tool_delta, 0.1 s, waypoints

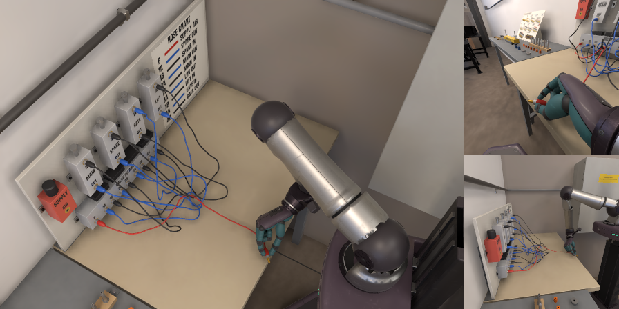R 100 1260 583, -9 76 -64, -98 -20 -10, 2, tips 15 36 124, 16 59 125, 6 45 63, -10 43 57, -22 41 52. Base. Camera 1280, 0 80 59, 100 0 0

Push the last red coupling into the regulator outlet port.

R501493499496499502498t501505499i501495499m500500500r500500499l501500500 B500500500
